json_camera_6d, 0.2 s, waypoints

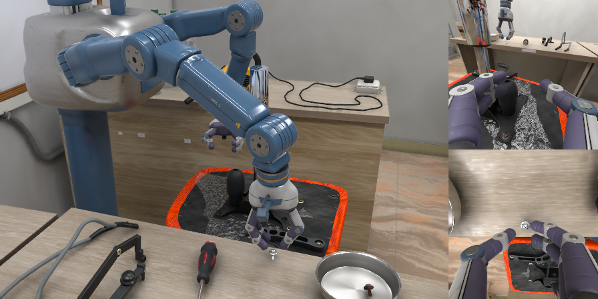R 102 183 925, 8 87 48, -95 -8 30, 22, tips 0 -20 146, 12 20 147, -12 19 146. L -3 -12 1370, -3 55 -84, -100 0 3, 50, tips 0 34 145, 12 -33 147, -12 -33 147. Camera 1364, -2 -91 -42
{"right": {"position": [0.102, 0.183, 0.925], "rotation": [-0.304, 0.481, -0.822, -0.949, -0.081, 0.303], "gripper": 0.022, "thumb": [0.000, -0.020, 0.146], "index": [0.012, 0.020, 0.147], "middle": [-0.012, 0.019, 0.146]}, "left": {"position": [-0.003, -0.012, 1.370], "rotation": [-0.022, -0.838, -0.546, -0.999, 0.004, 0.034], "gripper": 0.050, "thumb": [0.000, 0.034, 0.145], "index": [0.012, -0.033, 0.147], "middle": [-0.012, -0.033, 0.147]}}

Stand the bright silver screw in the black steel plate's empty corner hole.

{"right": {"position": [0.101, 0.192, 0.929], "rotation": [-0.299, 0.480, -0.825, -0.950, -0.074, 0.302], "gripper": 0.022, "thumb": [0.000, -0.020, 0.146], "index": [0.012, 0.019, 0.147], "middle": [-0.012, 0.020, 0.146]}, "left": {"position": [-0.003, -0.012, 1.370], "rotation": [-0.022, -0.837, -0.546, -0.999, 0.004, 0.034], "gripper": 0.050, "thumb": [0.000, 0.034, 0.145], "index": [0.012, -0.033, 0.147], "middle": [-0.012, -0.033, 0.147]}}
